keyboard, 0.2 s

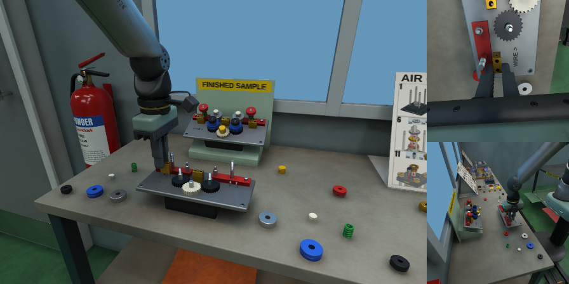R -125 257 493, 0 100 0, -31 0 -95, 12. Base. Camera 345, 0 39 92, 100 1 0

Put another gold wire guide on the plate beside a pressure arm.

> f6 x5
